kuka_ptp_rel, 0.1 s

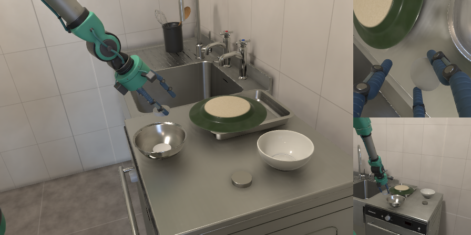R joints -1 7 37 105 -2 -3 -147, 754 13 1023, 56 1 -83, -40 -87 -28, 69. Torso joints 187. Camera 368 -889 1519, 37 79 -49, 88 -47 -9

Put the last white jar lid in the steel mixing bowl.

PTP_REL {A1 1.42, A2 -2.62, A3 3.01, A4 -0.77, A5 4.60, A6 0.46, A7 -5.02}
GRIP(68.0)
